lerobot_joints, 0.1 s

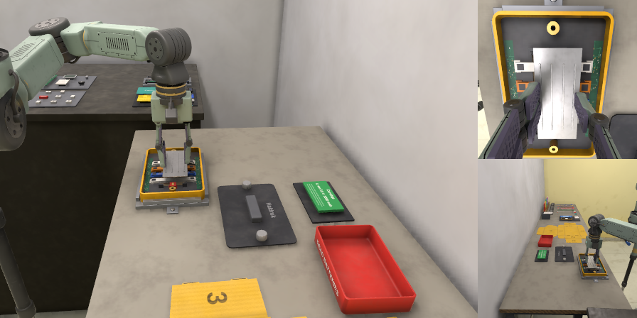R joints -90 99 77 133 75 94 46, 542 127 62, 0 0 -100, 100 0 0, 41. Torso joints 614. Base. Camera 566 -630 459, 14 87 -47, 99 -14 3
{"j1.pos": -89.7, "j2.pos": 98.6, "j3.pos": 76.6, "j4.pos": 132.8, "j5.pos": 74.8, "j6.pos": 93.8, "j7.pos": 45.6, "grip.pos": 34, "t1.pos": 614.4, "forward.pos": 0.0, "left.pos": 0.0, "turn_left.pos": 0.0}

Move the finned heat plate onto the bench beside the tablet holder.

{"j1.pos": -88.2, "j2.pos": 98.9, "j3.pos": 76.9, "j4.pos": 125.6, "j5.pos": 75.2, "j6.pos": 95.3, "j7.pos": 51.1, "grip.pos": 30, "t1.pos": 614.5, "forward.pos": 0.0, "left.pos": -0.1, "turn_left.pos": 0.0}
